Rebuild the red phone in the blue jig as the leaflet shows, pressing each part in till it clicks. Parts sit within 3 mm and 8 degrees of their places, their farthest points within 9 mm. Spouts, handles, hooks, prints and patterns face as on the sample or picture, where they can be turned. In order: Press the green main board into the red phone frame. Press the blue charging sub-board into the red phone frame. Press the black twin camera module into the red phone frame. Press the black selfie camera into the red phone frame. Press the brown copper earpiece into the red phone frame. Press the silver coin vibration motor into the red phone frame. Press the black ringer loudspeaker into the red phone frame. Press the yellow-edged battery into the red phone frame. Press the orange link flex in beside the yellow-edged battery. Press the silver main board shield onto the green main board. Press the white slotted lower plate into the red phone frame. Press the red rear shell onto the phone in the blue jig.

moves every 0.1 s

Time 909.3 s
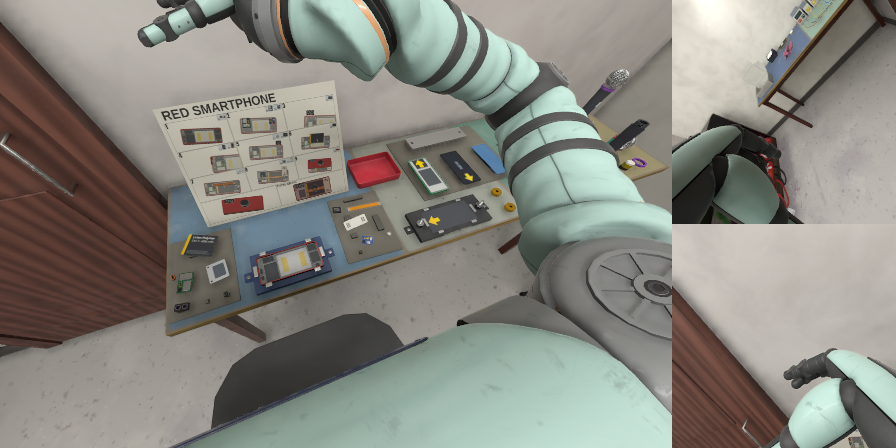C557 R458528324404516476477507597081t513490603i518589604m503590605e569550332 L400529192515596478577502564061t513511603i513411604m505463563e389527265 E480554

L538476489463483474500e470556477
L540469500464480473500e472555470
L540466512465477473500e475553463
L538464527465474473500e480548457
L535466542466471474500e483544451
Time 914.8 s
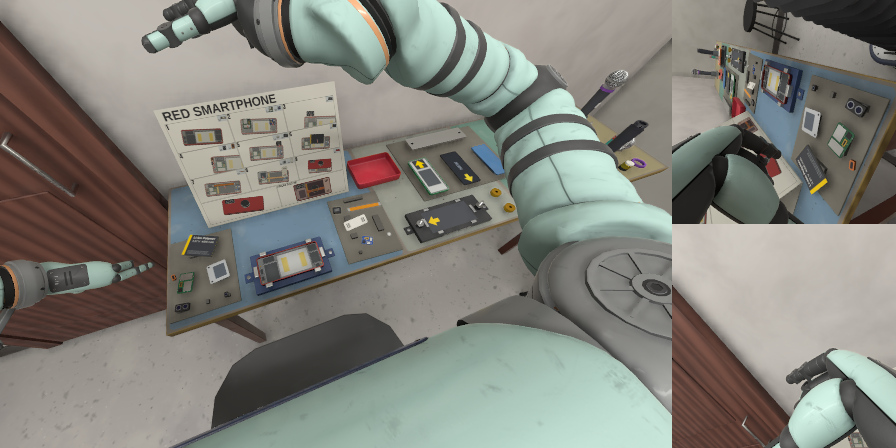C557 R458529324405517475476510597060t513489603i513588604m505536562e569551332 L401614292472583549405486470061t513511603i513411604m505463563e370540204 E480554

R503512495493495496500e506501499
R505516494490494495500e509500498
R506518492488494495500e510501498
R507520489485493495500e511502497
R508521487482491494500e512504497
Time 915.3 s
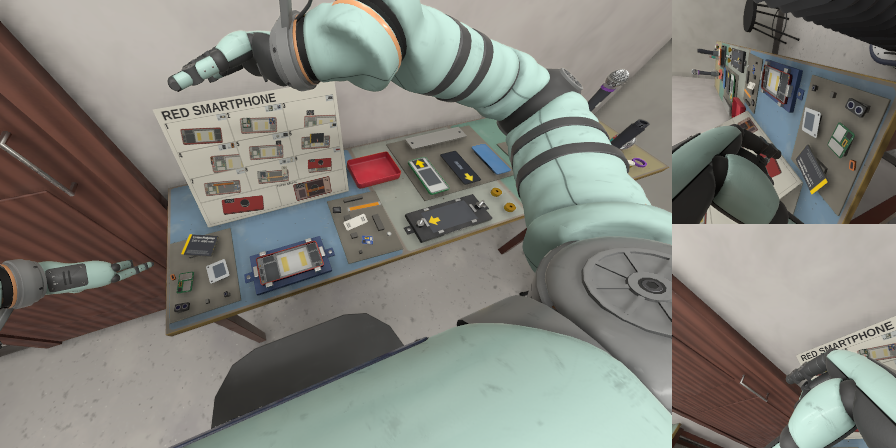C557 R461540319410517459467534588060t513489603i513588604m505536562e574552331 L401613292472583549405486471061t513511603i513411604m505463563e370540204 E480554

R510521486479491495500e514503496
R512520485476491496500e517503495
R514516484473492496500e517501494
R516512484470493497500e518501493
R516508486468495499500e519502492
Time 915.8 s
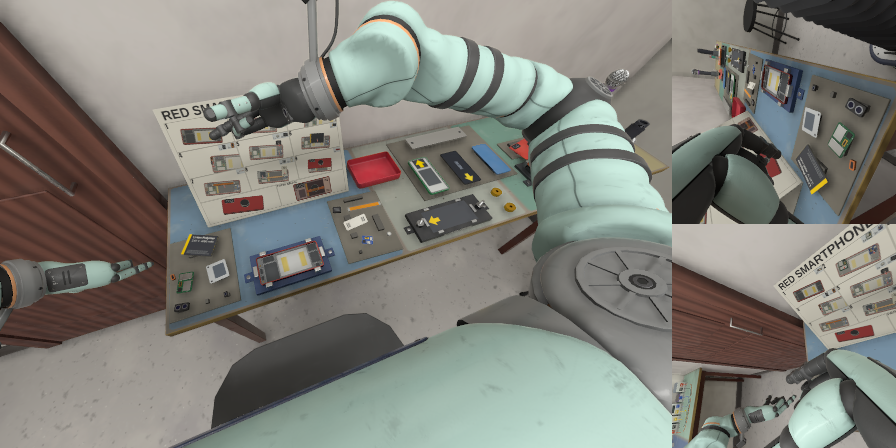C557 R468549311418496443459574553060t513489603i513588604m505536562e583553328 L401613292472583549405486471061t513511603i513411604m505463563e370540204 E480554

R516504491465497501500e519502491
R515499496462500502500e519502491
R515496503461503502500e519501490
R515496511460507503500e520500488
R514496520459511503500e520500488
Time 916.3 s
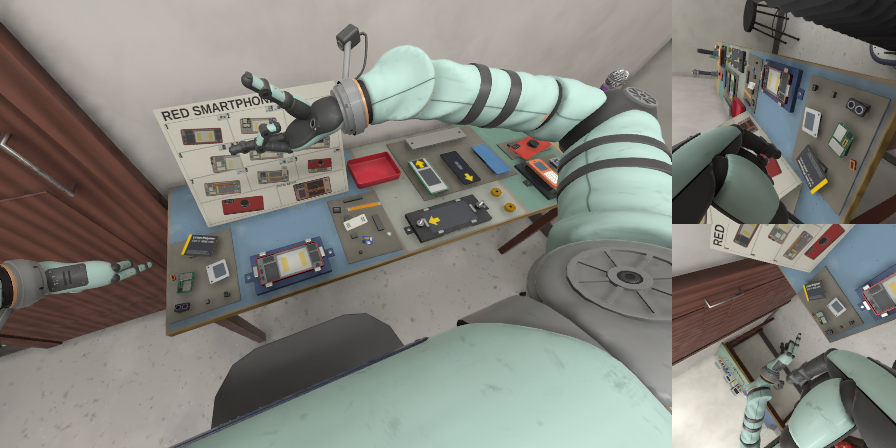C557 R476547314416456467456589493060t513489603i513588604m505536562e595553322 L401613292472583549405486471061t513511603i513411604m505463563e370540204 E480554

R515499528458514503500e518500488
R517505535459518502500e520499486
R519512540459521500500e518497486
R522520542459522499500e518495486
R526528542460524497500e516495486
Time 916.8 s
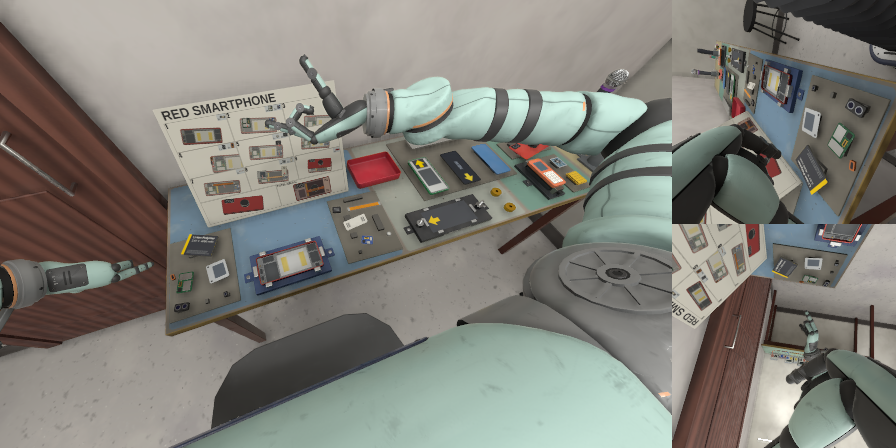C557 R486555338418457538442564449060t513489603i513588604m505536562e605552315 L401613292472583549405486471061t513511603i513411604m505463563e370540204 E480554

R531535539461525495500e516496485
R535542533462525493500e513494485
R537546526464524492500e514492486
R539547518465523491500e512491487
R540547510466521491500e510491488
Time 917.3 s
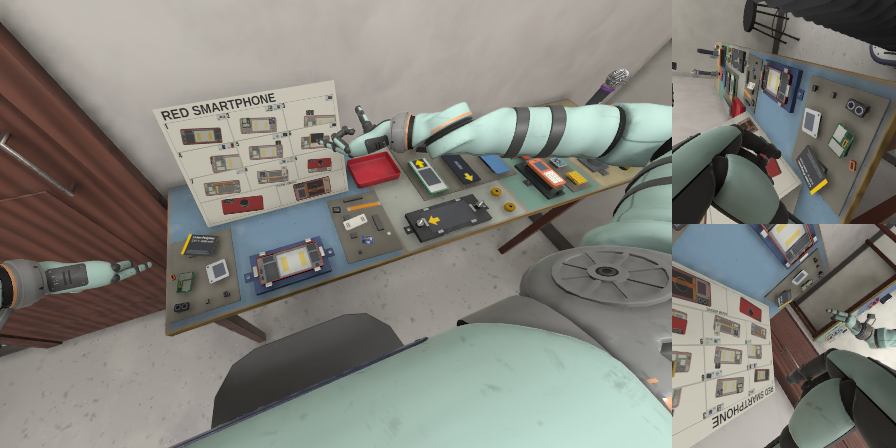C557 R507581355446513583424535445060t513489603i513588604m505536562e613548306 L401613292472583549405486470061t513511603i513411604m505463563e370540204 E480554

R539545502468519491500e510492488
R538541495470517491500e509494489
R536536489472516491500
R531531485474514492500
R527526483477512494500
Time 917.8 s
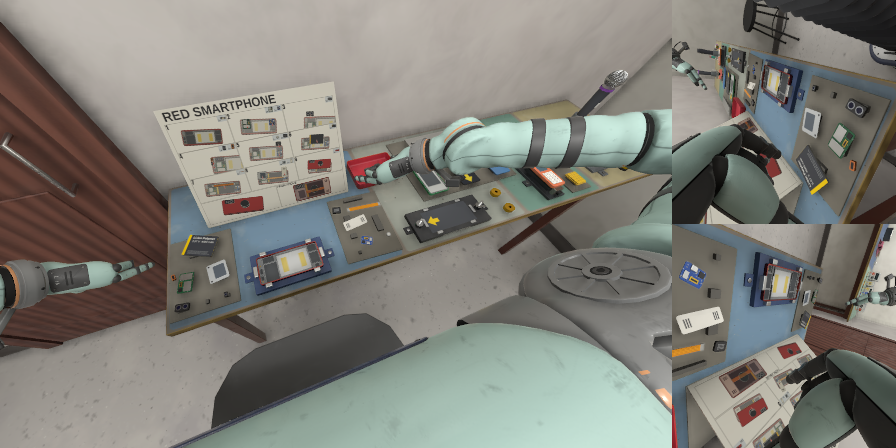C557 R527605351476563574413520455060t513489603i513588604m505536562e617544301 L400614292472583549406486470061t513511603i513411604m505463563e369540204 E480554

R523520483480510495500e504496493
R519516484483508496500e505498493
R515512486486506497500
R511507489490504497500
R508504492493503498500
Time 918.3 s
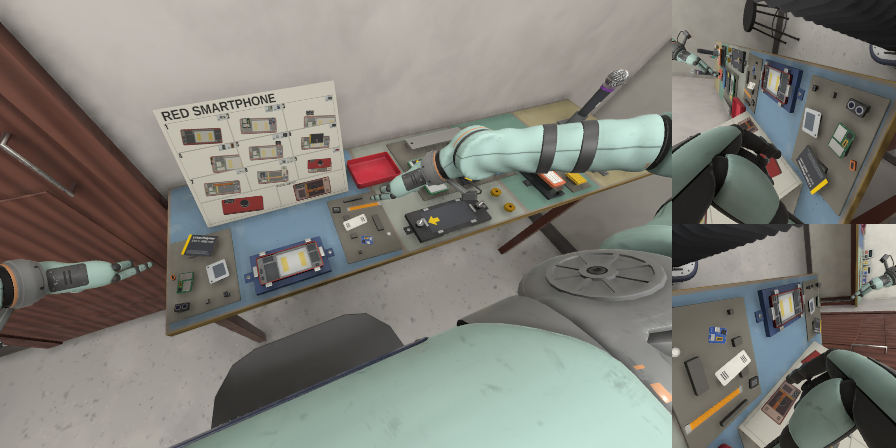C557 R536613343489581558409515461060t513489603i513588604m505536562e619541297 L400613292472583549406486470061t513511603i513411604m505463563e370540204 E480554

R504502495496502499500
hold
hold
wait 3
R501497498
hold
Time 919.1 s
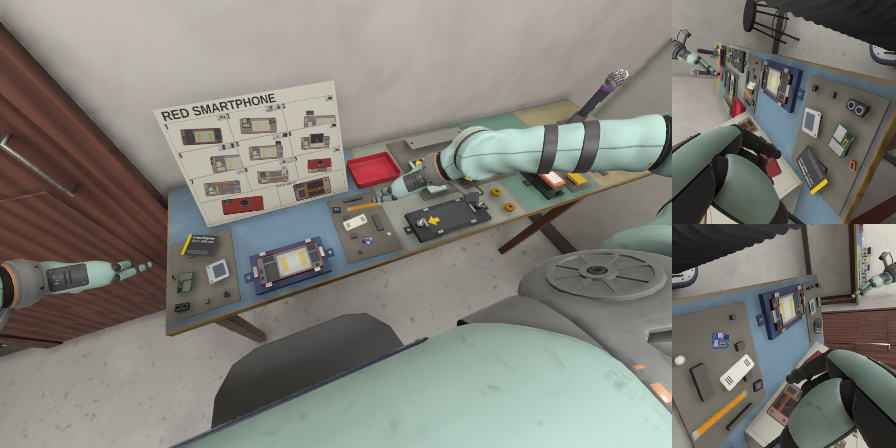C557 R537613342491583555408515462060t513489603i513588604m505536562e619541297 L401613292472583549405486470061t513511603i513411604m505463563e370540204 E480554

hold
hold
R498503497496510506500t500504501i500496501 L503504501494508503500t500496501i500508501
R496508495491520511500t500508501i500491498 L505508502489516506500t500492501i500514494
R496510494490523513500t500511497i500488492 L506509502488518506500t500489497i500515489
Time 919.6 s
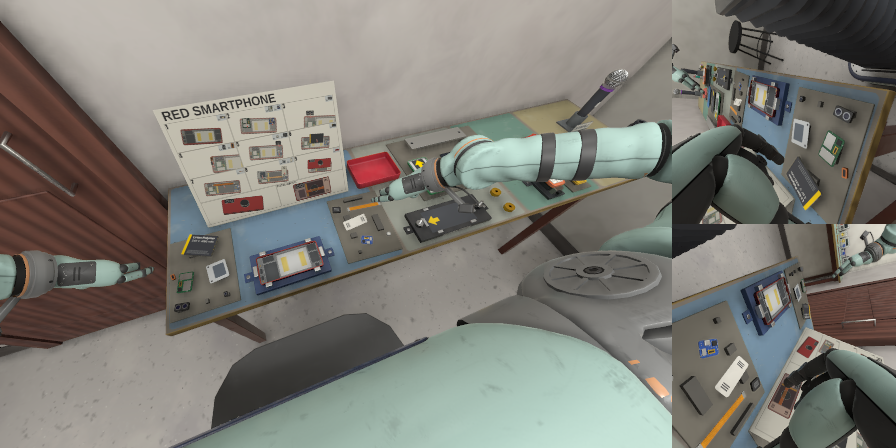C557 R536616341492587549402502480050t513495604i513579605m505536562e619542297 L402616293475586544403478487049t513505604i513424602m505463563e369544208 E480554

R496511493491524512500t500512491i500490489 L506510502488519505500t500488491i500507491
R496511492490524511500t500512487i500491488 L507510502488520505500t500490488i500503494
R496510493490525511500t500510489i501491493 L507509502489519505500t500493496i500502499
R496509494491526510500t500511494i501490497 L506509502489519504500t500492501i501510496m500500498
R496509494492526509500t501510497i501494499 L506510502489520503500t500499497i500500499m501500500
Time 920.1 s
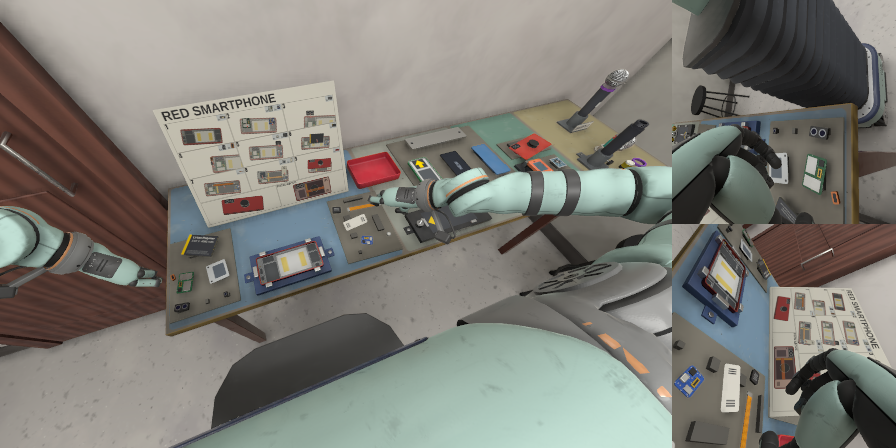C557 R534622337494593537404484524026t513512591i514564592m505536562e622556292 L405622294481592533407472525031t513491596i513432593m505463562e368553223 E480554

R496510494492526509500t500505499i500495500 L506510502489520503500t500496498i500503500m500500499
R496510494491526508500t500502500 L506510502490520503500t499503496i499495501m500500501
R496510494491526507500 L506510502490521502500i500497500
R496510493492527506500t500501500 L506510502491521501500t500503498
R496510493492527505500t500499499i500499499 L506510502491521501500
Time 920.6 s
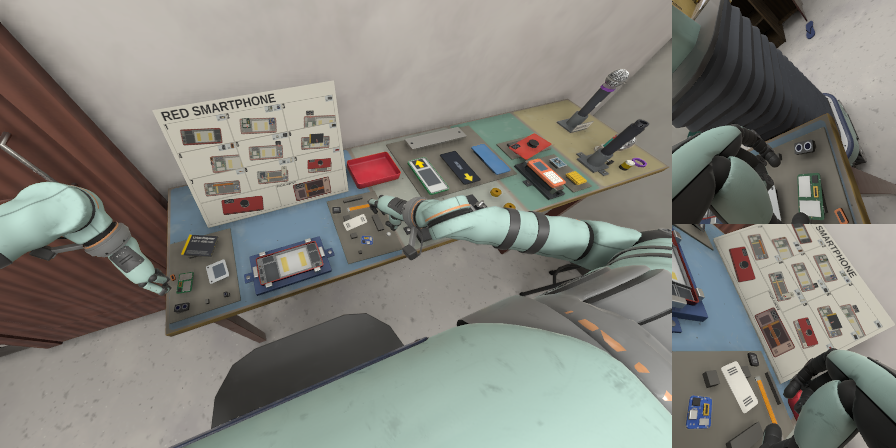C557 R532629333496597522436480574017t513518591i514559592m505536562e620581284 L409629295489597520430479568033t513492592i513430593m505463563e372560239 E480554

R495510493492527504500t501503499i501495498m500500498 L505511502491521501500
R495511493491527503500t501501500i500501500m500501500 L506511502492521500500
R496511494492527502500i500502501m500500501 L506511502492521499500
R496512494492527501500m500500501 L506511502492521499500
R496513493492527500500 L506512502493521498500
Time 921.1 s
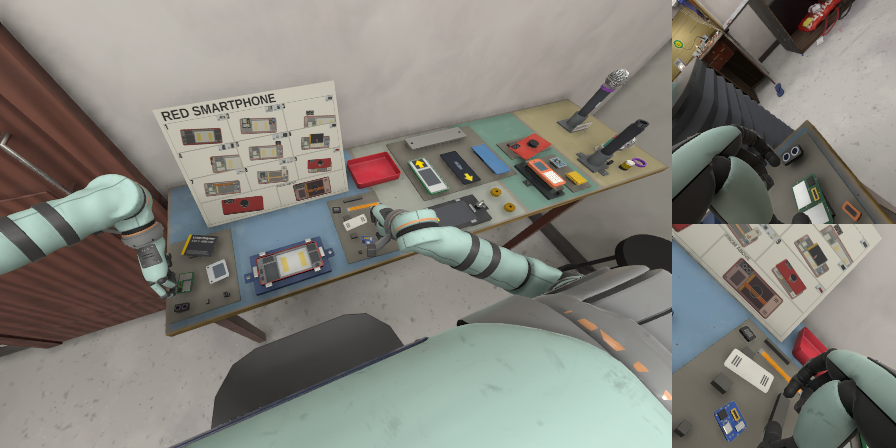C557 R529637330498600507483493598017t514519590i514560592m505537562e605606278 L412636296496600506463493593033t513492592i513429593m505463563e379565254 E480554

R496515494493525499500 L505514502494519498500
R496516494494522499500 L505515501495516498500
R498510496497513499500 L503509500497510499500
R500502498
R501499499500501500500 L501498499
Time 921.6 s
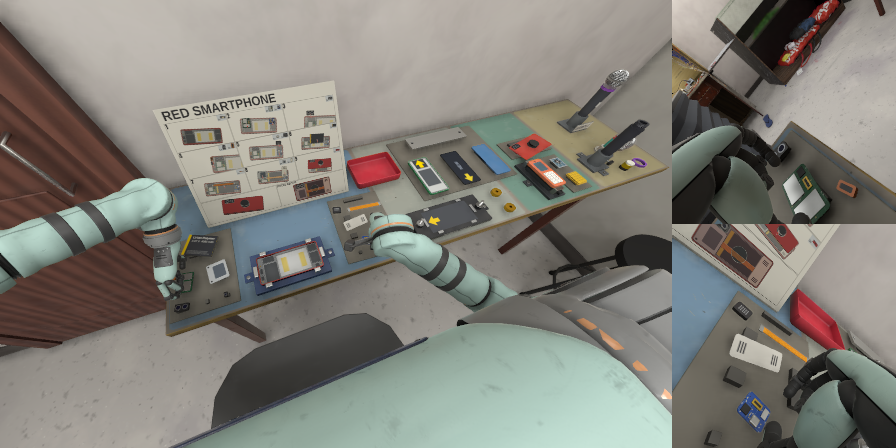C557 R528642328500600500509500600017t514519590i514560592m505537562e591618271 L414642297499600500483500599033t513492592i513429593m505463563e385570261 E480554

hold
R500500499 L500499499
R496505500 L499504499500499499500
R493510501 L498508500
R495512500 L498508500
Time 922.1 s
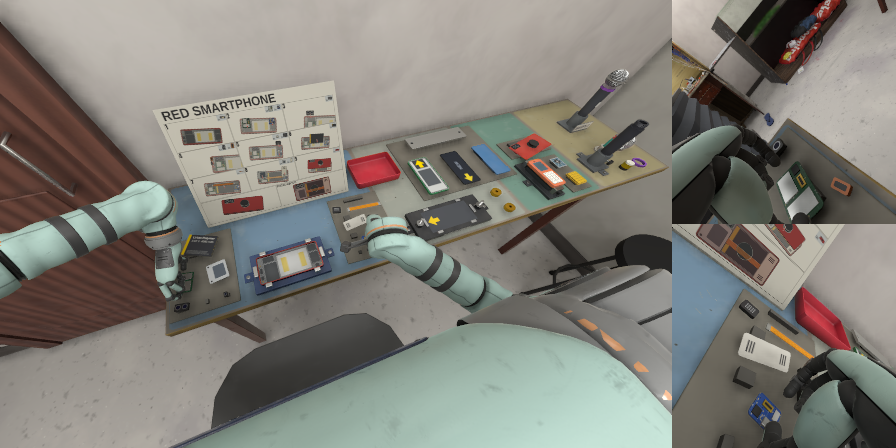C557 R526646328500600500510500600017t514519590i514560592m505537562e589619271 L414644297500600500482500598033t513492592i513429593m505463563e386571260 E480554

R498511499 L499507499
R500509499e503498503 L501505499
R500507499501500500500e503498504 L501503499
L501501499
hold
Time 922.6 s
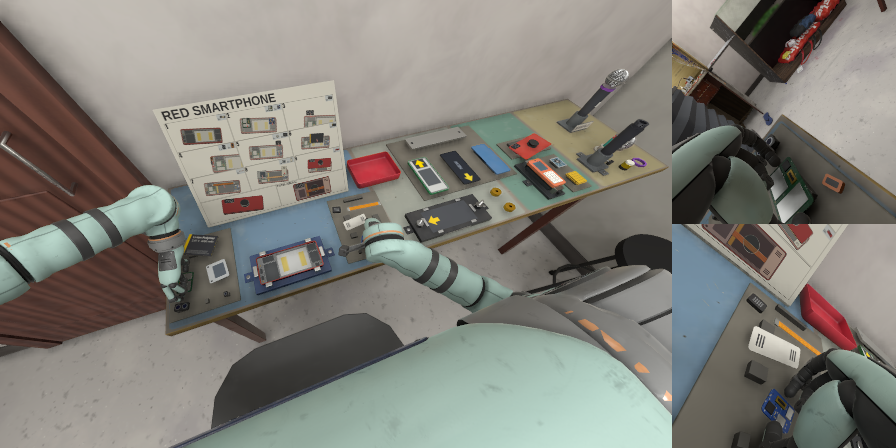C557 R526649328500600501510499600016t514519590i514560591m505537562e590618272 L413647297500600500482500598033t513492592i513429593m505463563e386573261 E480554

L500499500
Rt499500501i499500501 L500499500
hold
hold
Rt500505501i500495501 Lt500495499i500505499
Rt501510500i501490501
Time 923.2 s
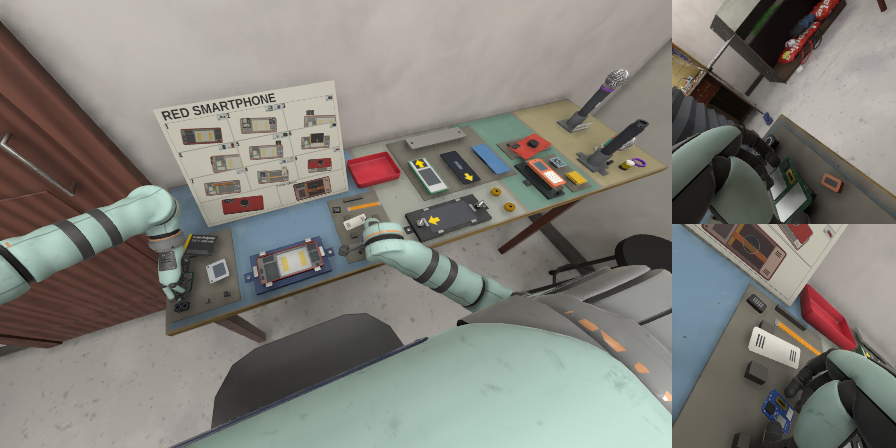C557 R526649329500600501510499600015t514520591i514559591m505537562e590618272 L413647297500600500482500598031t513491592i513431593m505463563e387574261 E480554

Rt500502500i500498500 Lt500498500i500499500
R501503499t500503499i500497499m500500497 Lt500499500i500501500m500500499
Lt500496500i501505499m500500497
Rm500500497
Rm500500497 Lm500500497
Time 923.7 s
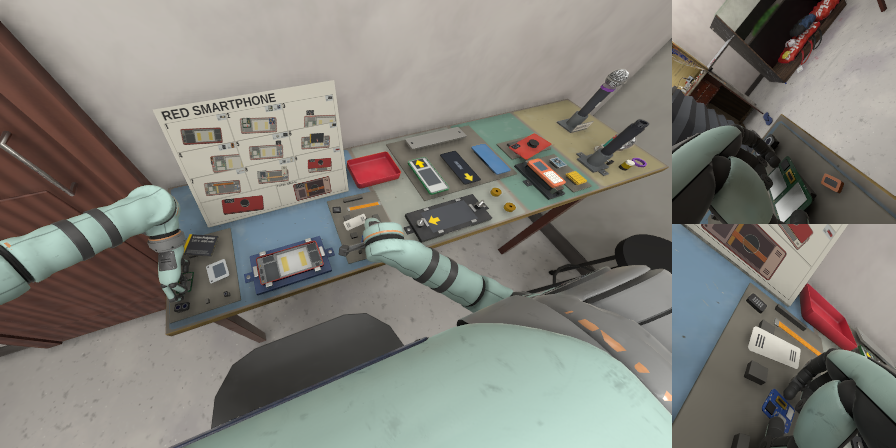C557 R526649329500600501510499600011t514523590i514557591m505537559e590618272 L413647297500600500482500598030t513490592i513431592m505463560e387573261 E480554

Lm500500497
hold
Rt500503500m500500498 Lm500500497
hold
R500499499 L501497500
R501494499 L501493500m500500498
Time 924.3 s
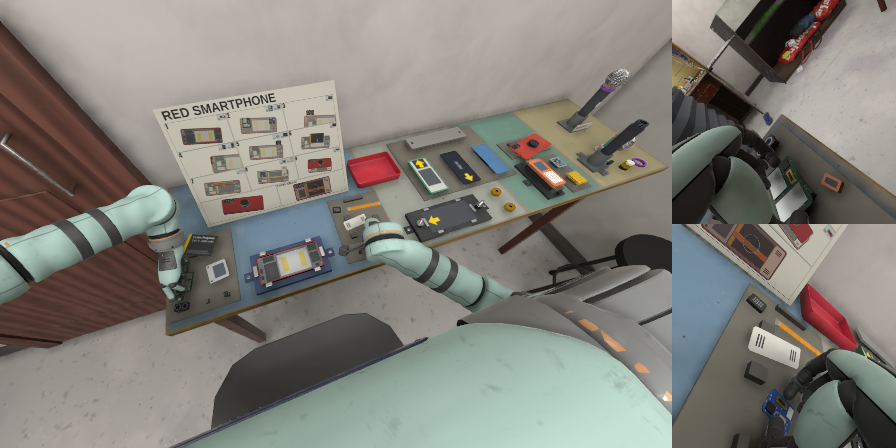C557 R526649328500600501510499600011t514523590i514557591m505537556e590618272 L413647297500600500482500598030t513490592i513432592m505463556e386573261 E480554

R501487499500498500500 L503489499500495500500
R500481499500496500500t501504499i501496499m500501499 L508486499500487500500t500495499i500504499m500500498
R500482498500491500500i501495499m500501498 L511487501500479500500m500499498
R500487499500486500500 L514491501500474500500e495493496
R501492500500483500500m500500498 L516494501499472500500t501493498i501506498e495497494
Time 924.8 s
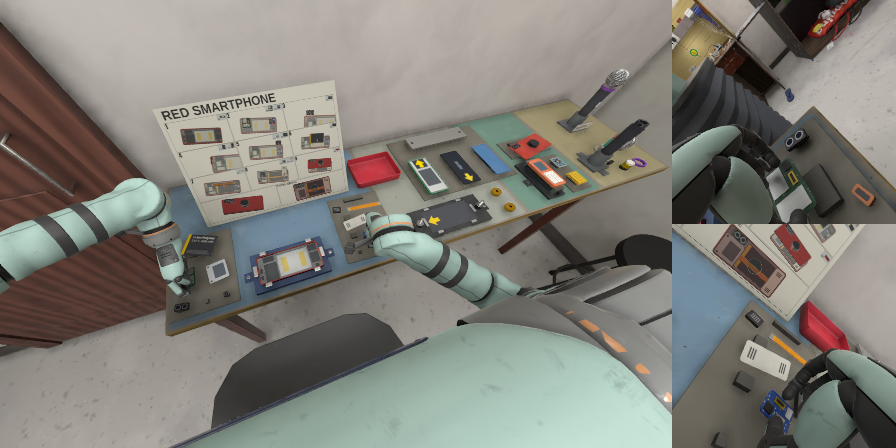C557 R526642328500600501496499600011t515523591i515556592m505538554e594615275 L418641298500600500454500589029t513489592i513432592m505462553e384569259 E480554

R501495500500482500500 L516496502499471499500e494501491
R500497499500482500500t500505498 L516497502500471499500
R500497499500482500500 L515497501500470500500
R500497499500482500500e519476513 L516498501499470500500
R500498499499482500500 L516499501499471500500
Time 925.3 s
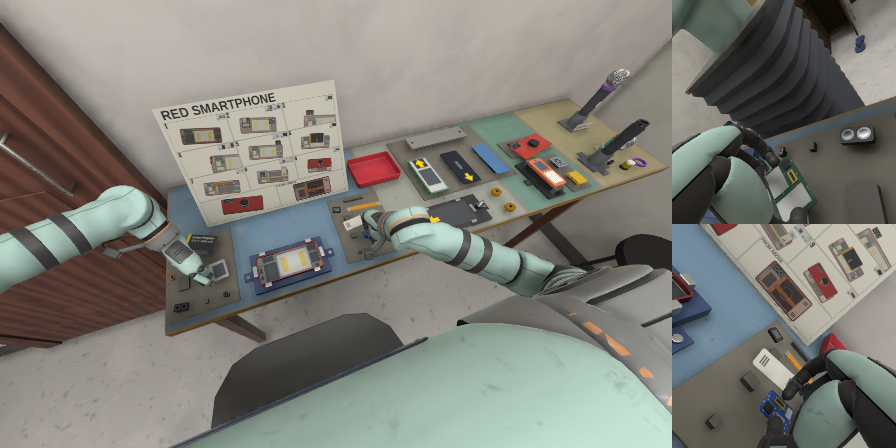C557 R526640328500600501462499592011t515523591i515556592m505538553e605604282 L427640299500600499413501550029t513488591i513432591m505462553e380570253 E480554

R501499499499483500500 L516499501500471500500
R501499499500483501500 L516499501500471500500
R500498500500482501500 L515499501500471500500
R500498499500482500500 L515499501500471500500
R500499499500482500500 L516499501500471500500
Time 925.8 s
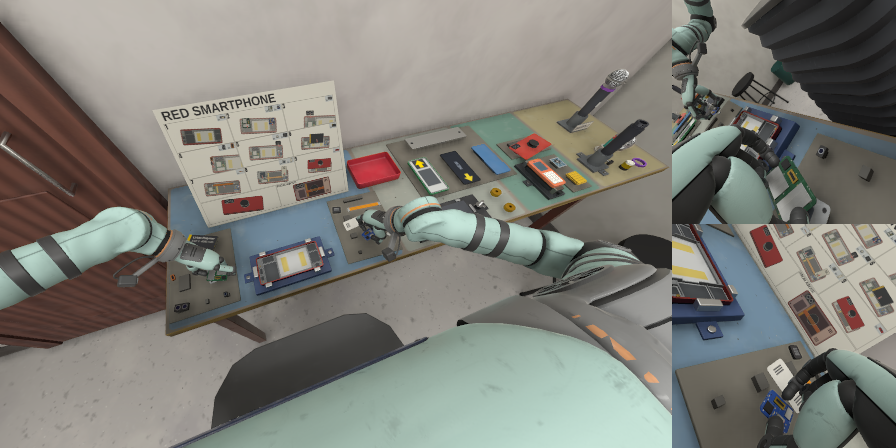C557 R526640328500600501433500574011t515523591i515556592m505538553e612593287 L436640300500600498400500496029t513488591i513432591m505462553e376570245 E480554

R500499499499482500500 L516499501499471501500
R501499499499482500500 L515499501499471501500
R501498500500482500500 L515499501500471501500
R500499499500482500500 L516498501500471501500
R500499499500482500500 L517498501499471500500
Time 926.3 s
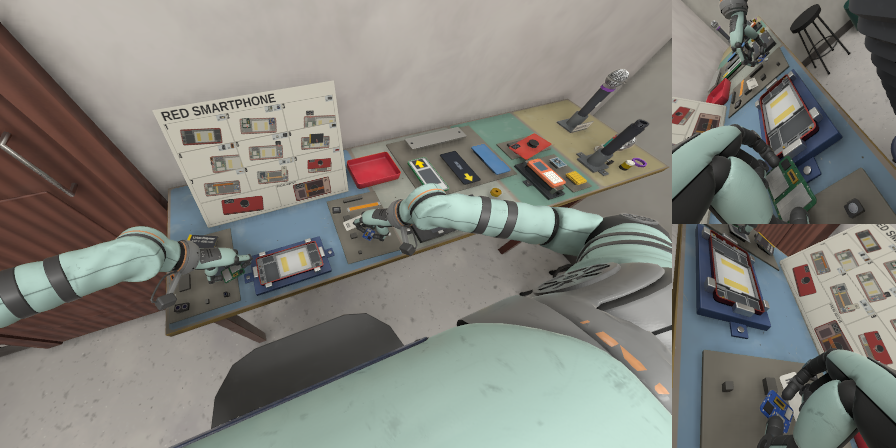C557 R526641328500600500412500547011t515523591i515556592m505538553e614583293 L444640302500600497418498443029t513488591i513432591m505462553e375569244 E480554

R500498499500482500500 L517499501499471500500
R500498499500483500500 L515499501500471501500
R500499499500483500500 L515499502500470502500
R500498499499482500500 L515499502500470501500
R500498500499482500500 L515500502500470501500
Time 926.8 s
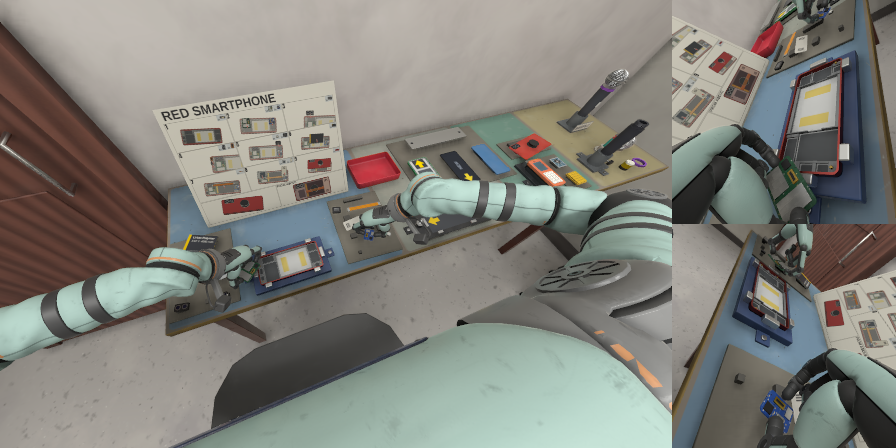C557 R526640328500600500401500514011t515523591i515556592m505538553e613576299 L453640303501600496461496408029t513488591i513432591m505462553e381584244 E480554

R500499500500482500500t500504499i501495497 L516500501499470502500
R500499499500482500500 L516500501499471502500
R500498498500482500500 L516501501500471502500
R500498498500482500500 L515503501499471502500t499494498i500506500
R500498499500482500500 L515505501499472502500
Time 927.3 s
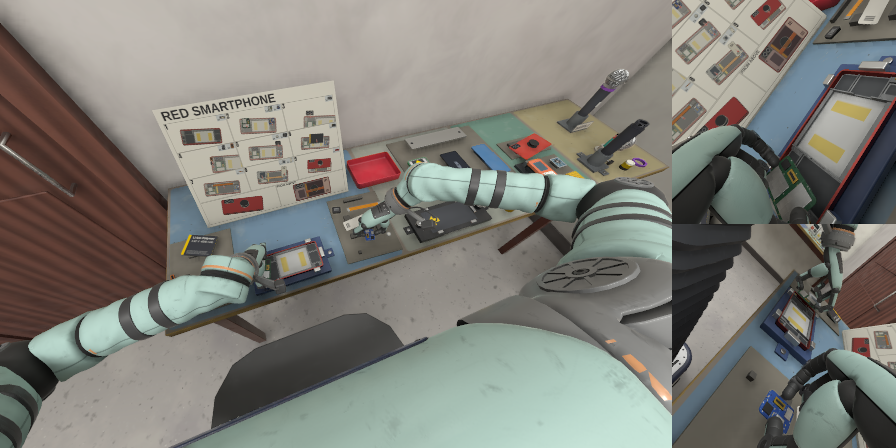C557 R526640328500600500402500480011t515523591i515556591m505538553e610575304 L462641304502600495516495401029t513488591i513432591m505462553e398602249 E480554

R499498499500486500500 L512504500500480502500
R499499499500493500500 L505501499500491501500
hold
hold
hold
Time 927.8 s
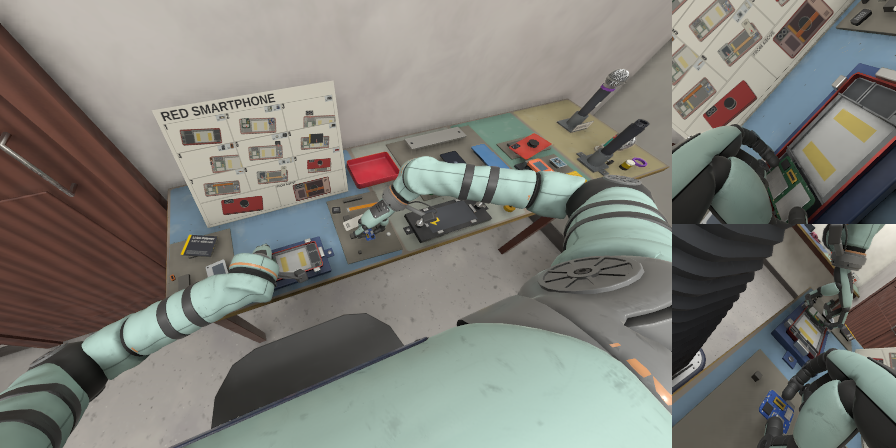C557 R526640328500600500406500467011t515523591i515556591m505538553e608576305 L465642304502600495535495406028t513488591i513431592m505462553e406608249 E480554

hold
L499500499
L499500498
hold
L499499499
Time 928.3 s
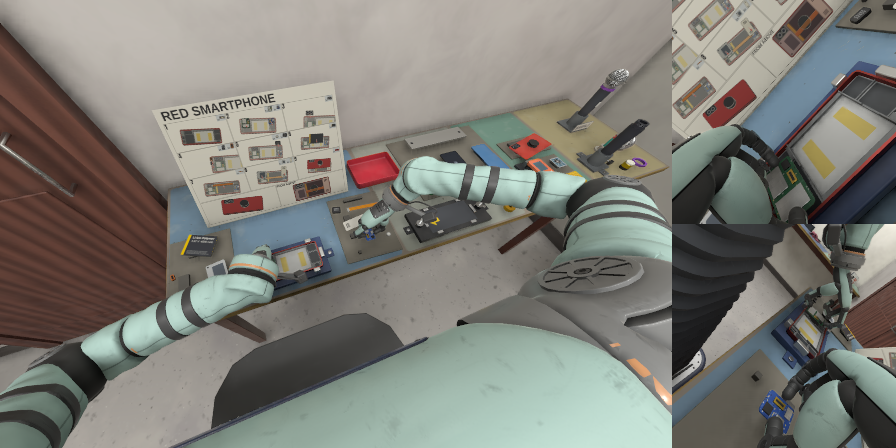C557 R526640328500600500406500467011t515523591i515556591m505538553e608576305 L464643304502600495534495406028t513488591i513431592m505462553e406608249 E480554

L499499499
hold
L499500499500500498500
L499502499500501495500
L498502499500501495500
L498502499
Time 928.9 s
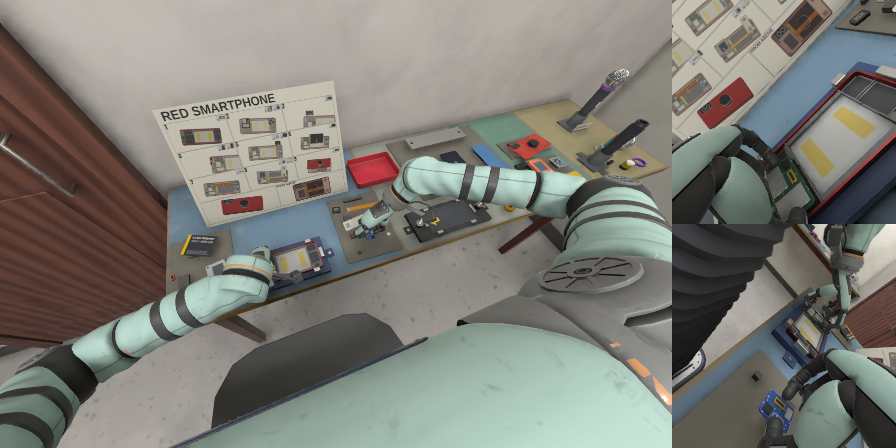C557 R526640328500600500406500467011t515523591i515556591m505538553e608576305 L464644304507600495533493406028t513488591i513431592m505462553e404607248 E480554

L500502499501500499500
L500500498
hold
hold
Lt500497499i501506499
Lt500499500i500502500
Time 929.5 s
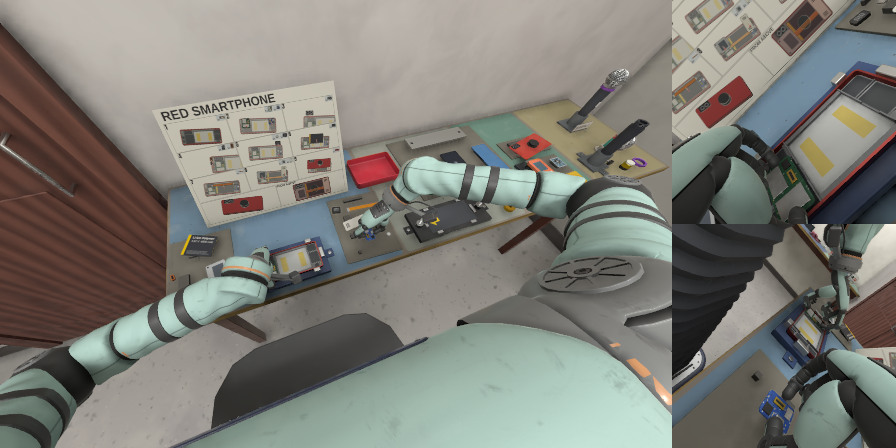C557 R526640328500600500406500467011t515523591i515556591m505538553e608576305 L464645304508600495533493406029t513488591i513431592m505462553e403607247 E480554

Lt500501500i500500501
Lt499501500i500499502
Lt499502501i500498503
hold
Lt499501500
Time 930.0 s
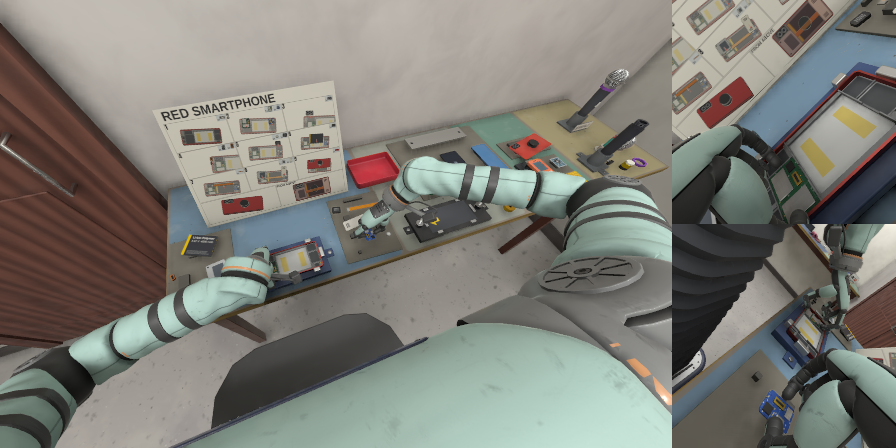C557 R526640328500600500406500467011t515523591i515556591m505538553e608576305 L464644304507600496533493406031t513490592i513430594m505462553e403607247 E480554

R499498499 L500501499i500498502
L500500499t498501500
L500497499i500497502
L500495499t499500500
L499495499t501500500
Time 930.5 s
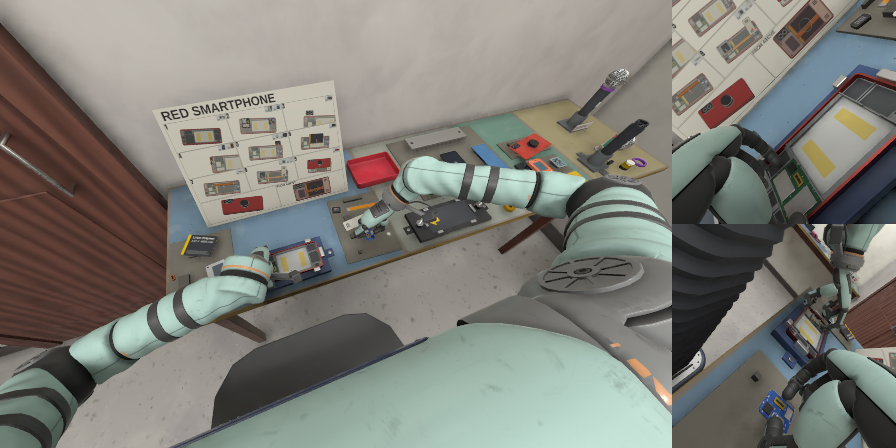C557 R526640328500600500406500467011t515523591i515556591m505538553e608576305 L464643304508600496533493406033t511490591i513427597m505462553e404607247 E480554

Lt501502501i500501498m500501504
Lt501502501i500502497m500502506
Lm500502506
Rt499505498i500496499 L500499499t501499499i500501497m500500506
L500499499499498500500t502492498i501506497
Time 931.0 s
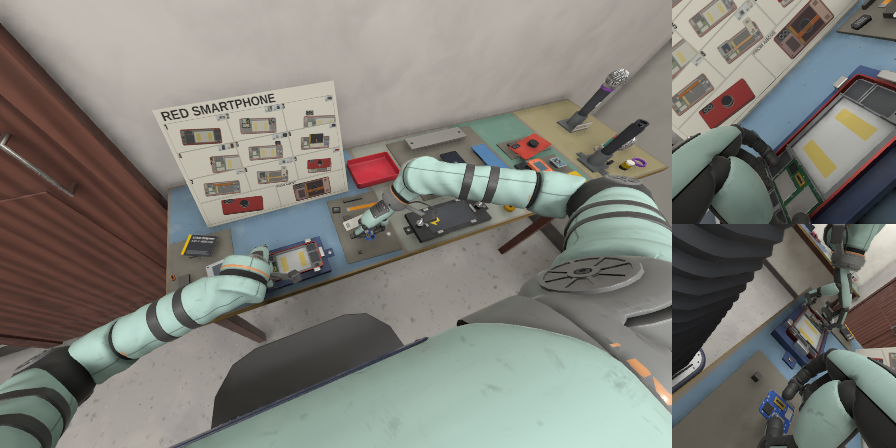C557 R526640328500600500406500467011t514523591i515556591m505538553e608576305 L464643304508600495534493406031t513491592i513430593m505464561e404607247 E480554

L499499499499496500500t501488498i501511498
L499500499499495501500t501490499i501511499m500500501
L500500498499495501500t501491500i501512500e505503502
L500499498499496501500t501494500i502511500
L499499499499496501500i501505500
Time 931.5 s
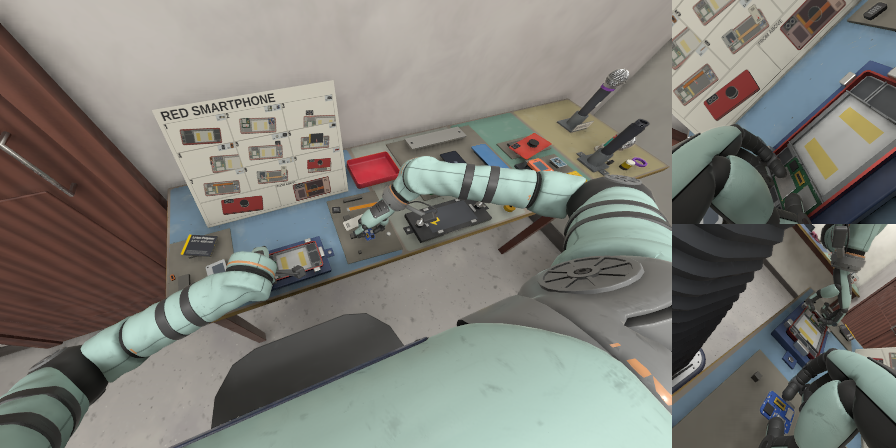C557 R526640328500600500406500467011t513523591i514556592m505538553e608576305 L464643304507600493542491410009t515477591i515447592m505464562e406609248 E480554

L499500499499495500500t500495500i500504500
L499500499499495500500t499500500i500501500
L499499498499495501500t500502499i501504499m500500499
L499499498499495501500t500499500i500502500m500500501
L499500499499496501500t501496500m500500501
